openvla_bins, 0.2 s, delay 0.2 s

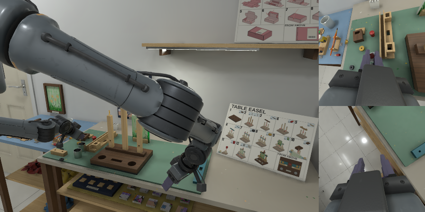R 44 287 796, -38 70 60, 71 -19 67, 49. L -434 164 1175, 10 38 92, 84 47 -28, 15. Base. Camera 605, 0 -96 -29

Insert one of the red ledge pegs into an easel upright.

128 128 128 128 128 128 134 143 127 118 140 141 150 0 128 128 128
